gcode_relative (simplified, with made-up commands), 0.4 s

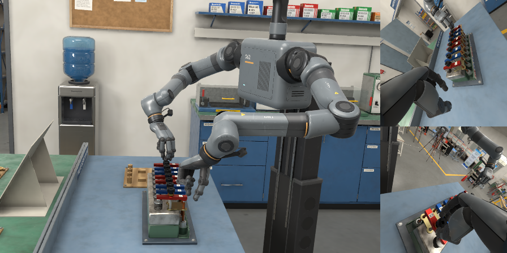R 416 -171 183, 0 0 -100, -10 100 0, 25, tips 17 26 123, 25 68 125, 6 68 124, -13 40 66. L 538 300 217, 17 4 -98, -25 97 0, 13, tips 16 -26 123, 25 -67 125, 6 -43 74, -13 -40 67. Base. Camera 1129 1417 719, -44 -87 -23, -89 45 5

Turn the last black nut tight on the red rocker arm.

T1 G91 G1 X0.5 Y0.0 Z0.0 A0.0 B-0.1 C-0.4 S15.8
T1 M100 (thumb) -0.1 4.0 0.0
T1 M100 (index) -0.9 -5.3 -0.3
T1 M100 (middle) 0.0 -5.1 0.0
T2 G91 G1 X0.0 Y0.0 Z0.0 A0.0 B0.0 C0.0 S12.9
